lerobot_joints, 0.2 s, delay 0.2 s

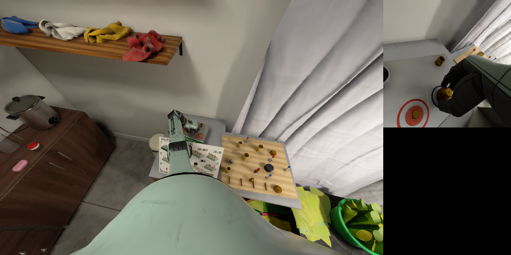R joints -7 40 38 -37 -80 98, 724 -29 883, 1 -1 -100, 10 -99 1, 30, tips 18 30 149, 31 78 150, 7 80 150, -13 52 67. Torso joints 793. Base. Camera 103 30 1767, 60 -6 -80, -7 -100 2
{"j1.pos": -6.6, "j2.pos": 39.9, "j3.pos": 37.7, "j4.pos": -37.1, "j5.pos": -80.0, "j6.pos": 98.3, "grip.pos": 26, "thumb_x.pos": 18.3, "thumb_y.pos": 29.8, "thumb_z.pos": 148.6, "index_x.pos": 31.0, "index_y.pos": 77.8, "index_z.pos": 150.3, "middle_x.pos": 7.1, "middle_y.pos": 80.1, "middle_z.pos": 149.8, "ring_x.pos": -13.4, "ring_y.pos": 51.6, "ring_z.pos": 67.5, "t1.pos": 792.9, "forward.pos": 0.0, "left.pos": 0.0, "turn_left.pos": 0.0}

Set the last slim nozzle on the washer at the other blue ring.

{"j1.pos": -6.6, "j2.pos": 36.9, "j3.pos": 43.4, "j4.pos": -36.8, "j5.pos": -79.2, "j6.pos": 93.3, "grip.pos": 28, "thumb_x.pos": 18.3, "thumb_y.pos": 28.8, "thumb_z.pos": 148.7, "index_x.pos": 31.0, "index_y.pos": 78.8, "index_z.pos": 150.3, "middle_x.pos": 7.1, "middle_y.pos": 81.1, "middle_z.pos": 149.8, "ring_x.pos": -13.4, "ring_y.pos": 51.6, "ring_z.pos": 67.5, "t1.pos": 792.8, "forward.pos": 0.0, "left.pos": 0.0, "turn_left.pos": 0.0}
